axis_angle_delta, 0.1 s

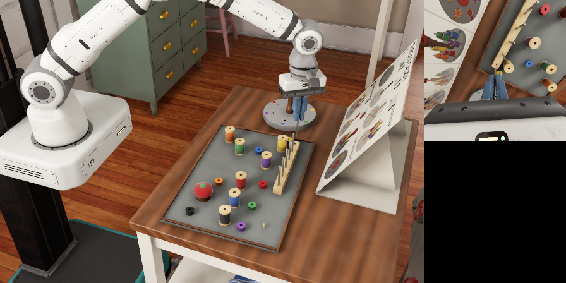R 658 238 897, 0 0 -100, -84 -54 1, 3. Base. Camera 841 -811 1595, -31 74 -60, 93 36 -3

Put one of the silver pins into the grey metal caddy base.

position: 0.2 3.5 2.6; rotation: 0.49 0.87 0.09 0.1; gripper: 0.0
base: 0.0 0.0 0.0
